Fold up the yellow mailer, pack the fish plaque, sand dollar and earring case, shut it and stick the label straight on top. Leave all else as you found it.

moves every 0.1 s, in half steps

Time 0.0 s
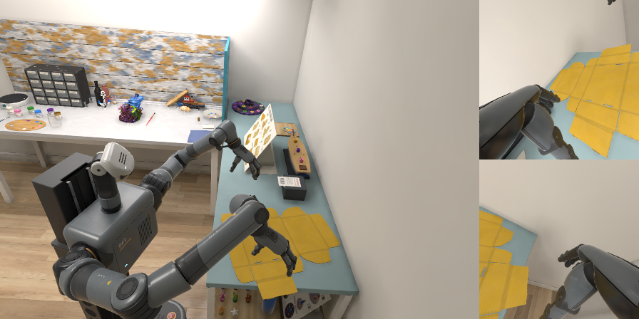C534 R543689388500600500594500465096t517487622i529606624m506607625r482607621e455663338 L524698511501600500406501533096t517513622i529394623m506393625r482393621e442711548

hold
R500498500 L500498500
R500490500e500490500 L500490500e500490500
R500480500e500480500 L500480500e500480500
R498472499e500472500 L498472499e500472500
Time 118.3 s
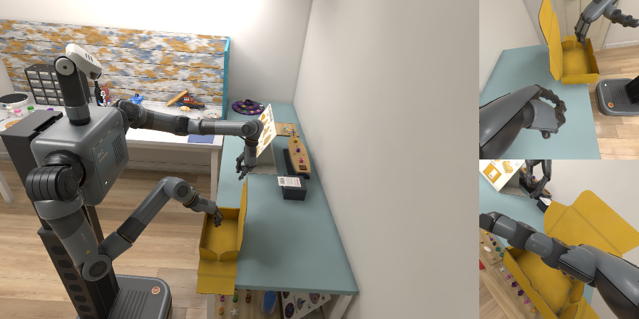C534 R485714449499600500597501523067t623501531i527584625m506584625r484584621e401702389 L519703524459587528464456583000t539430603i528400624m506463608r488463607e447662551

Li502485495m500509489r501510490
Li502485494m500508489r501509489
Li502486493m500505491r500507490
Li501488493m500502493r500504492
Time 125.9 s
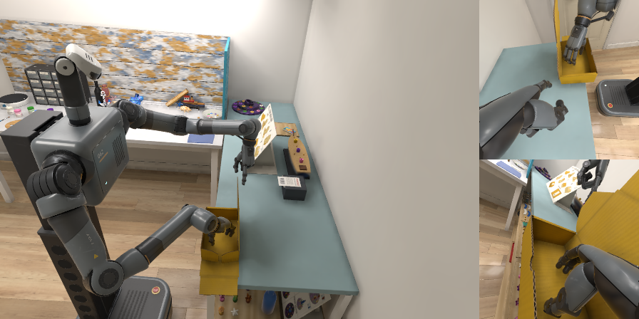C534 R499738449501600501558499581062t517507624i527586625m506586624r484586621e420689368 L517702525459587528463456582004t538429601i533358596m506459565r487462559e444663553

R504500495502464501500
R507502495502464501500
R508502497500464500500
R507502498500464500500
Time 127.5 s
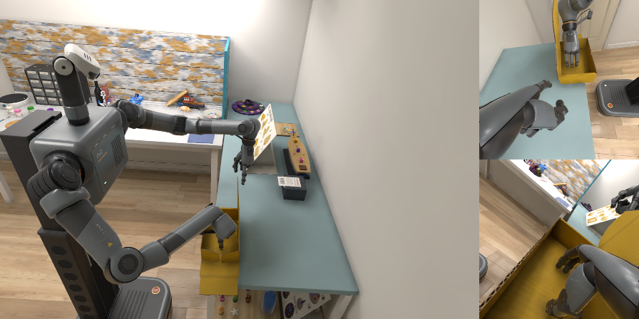C534 R502742448500600500506500600062t514508623i527586625m506587624r484586621e435679370 L516702525459587528462456582004t538429601i533358596m506459565r487462559e444663553

Rt500506501 L508502499
Rt505503502m500497501
hold
Rt507496500m500501499
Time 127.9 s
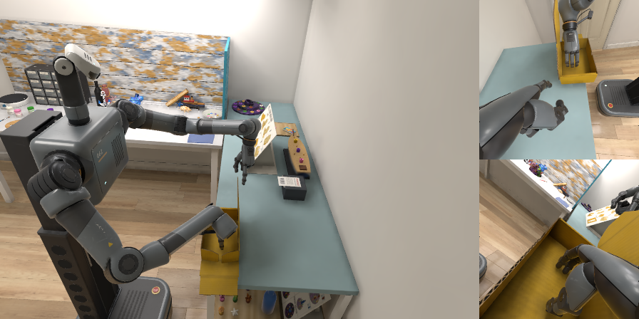C534 R503741449501600500506500600059t514509624i527586625m506585625r484586621e435679370 L517702525459587528462456582004t538429601i533358596m506459565r487462559e445663553

Rt508494499m500503498
Rt510497498m500504498
Rt510498499m500501500
Rt508498500m500499501
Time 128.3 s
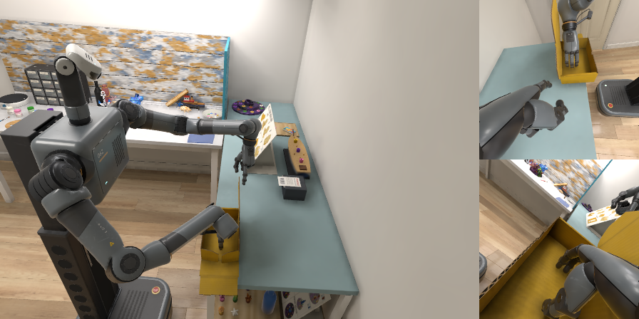C534 R503742449501600500505500600064t521506623i527586624m506588623r484586621e436679371 L517702525459587528462456582004t538429601i533358596m506459565r487462559e445663553

Rt501497501i500500501 L506508487
Rt496496502 L518520465
Rt491499502i500499501m500499501 L514528451
L498530451
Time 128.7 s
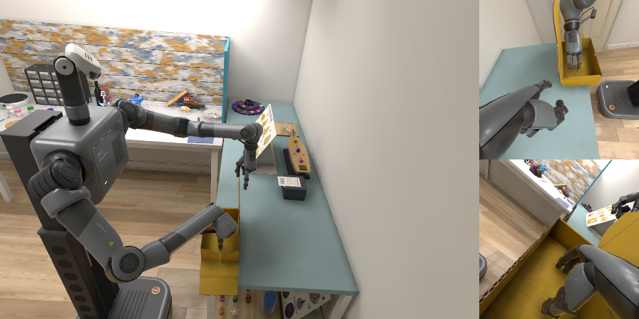C534 R502741449500600500505500600064t519505624i527586625m506586625r484586621e435679371 L519706519459587528463456582004t538429601i533358596m506459565r487462559e447664549

Rt494501500i500500499 L478526465500498500500
Rt495501499 L464516487500496497500
Rm500500499 L456508499501496496500
L454508497500494494500
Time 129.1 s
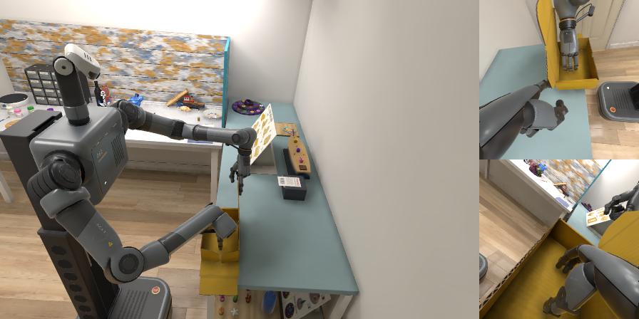C534 R502741449500600500506500600063t517507624i527586625m506586625r484586621e435679371 L511709515460588527460457581004t538429601i533357596m506459565r487462559e440669552

Rt496501500m500500499 L455508487499492492500i500502504
L456508477501492490500i499504506
L461508471502490489500
Rm500500501 L466508463502488486500
